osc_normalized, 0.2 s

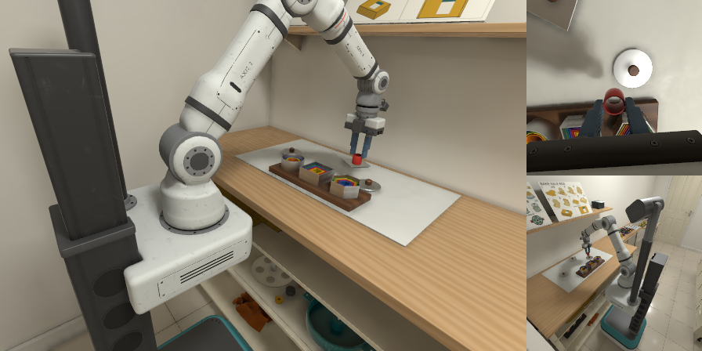R 611 -86 125, 0 0 -100, 2 -100 0, 31. Base. Camera -187 -531 433, 59 68 -43, 77 -64 4

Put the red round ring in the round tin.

[-0.148, 0.252, -0.001, 0.000, 0.000, 0.000, 0.52, 0.000, 0.000, 0.000]
